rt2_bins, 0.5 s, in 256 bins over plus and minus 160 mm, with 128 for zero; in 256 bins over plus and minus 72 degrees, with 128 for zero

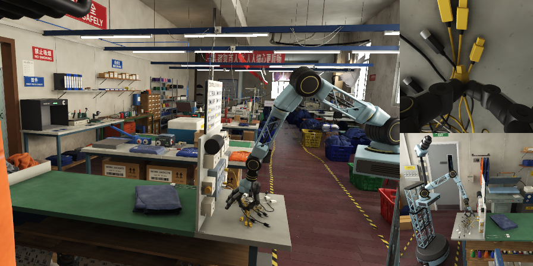R 664 246 68, 17 -14 -98, 92 38 10, 0, tips 0 -15 174, 30 100 174, 0 7 177, -30 101 173. Base. Camera 139 1655 702, 50 -85 -15, -86 -51 3

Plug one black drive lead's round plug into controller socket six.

0 81 99 133 135 136 163 255 128 128 128 128 124 130 128 126 127 128 125 129 128 128 128
